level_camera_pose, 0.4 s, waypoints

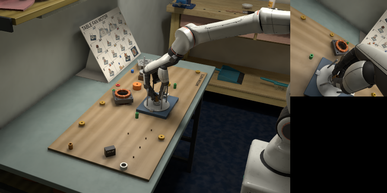R 82 692 1205, 10 99 -10, -87 14 47, 4, tips 22 54 177, 33 80 178, 9 79 178, -14 60 80, -31 59 73. Base. Camera 766, 2 50 86, 100 -4 0
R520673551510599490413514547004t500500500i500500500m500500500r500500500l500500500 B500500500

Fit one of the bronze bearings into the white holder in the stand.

R520674551504600493412507547000t499510497i499495499m500495498r499500500l501499500
